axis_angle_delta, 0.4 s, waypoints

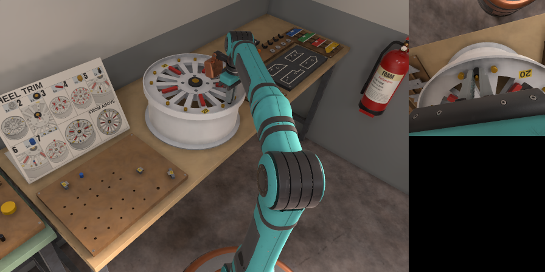R 491 -324 177, 1 -1 -100, -10 99 -1, 11. Base. Camera -105 459 919, 48 -53 -70, -69 -72 8

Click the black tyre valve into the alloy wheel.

position: 0.0 0.0 -1.1; rotation: 0.66 0.75 0.00 0.5; gripper: 0.0
base: 0.0 0.0 0.0
